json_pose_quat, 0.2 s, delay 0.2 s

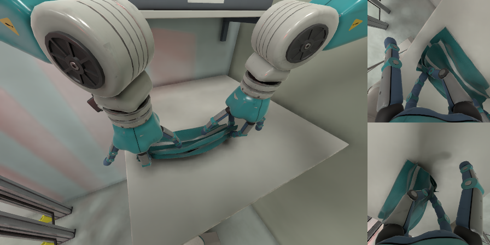R 377 -162 61, 14 4 -99, -99 -2 -14, 0, tips 0 -6 123, 77 0 121, 0 8 123, -77 0 121. L 328 58 61, 14 5 -99, 97 19 15, 0, tips 0 3 123, 81 0 120, 0 -11 123, -75 0 122. Base. Head -6 42. Camera 160 -9 298, 74 -8 -67, -10 -99 0
{"right": {"position": [0.377, -0.162, 0.061], "rotation": [0.061, -0.715, 0.696, -0.036], "gripper": 0.000, "thumb": [0.000, -0.006, 0.123], "index": [0.077, 0.000, 0.121], "middle": [0.000, 0.008, 0.123], "ring": [-0.077, 0.000, 0.121]}, "left": {"position": [0.328, 0.058, 0.061], "rotation": [0.041, 0.631, 0.772, 0.063], "gripper": 0.000, "thumb": [0.000, 0.003, 0.123], "index": [0.081, 0.000, 0.120], "middle": [0.000, -0.011, 0.123], "ring": [-0.075, 0.000, 0.122]}, "base": [0.000, 0.000, 0.000], "head": [-0.104, 0.734]}

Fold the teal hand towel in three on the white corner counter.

{"right": {"position": [0.390, -0.161, 0.083], "rotation": [0.064, -0.714, 0.696, -0.041], "thumb": [0.000, 0.021, 0.101], "index": [0.076, 0.000, 0.122], "middle": [0.000, -0.028, 0.090], "ring": [-0.075, 0.000, 0.122]}, "left": {"position": [0.341, 0.061, 0.083], "rotation": [0.046, 0.631, 0.771, 0.066], "thumb": [0.000, -0.023, 0.101], "index": [0.085, 0.000, 0.117], "middle": [0.000, 0.025, 0.092], "ring": [-0.076, 0.000, 0.122]}, "base": [0.000, 0.000, 0.001]}
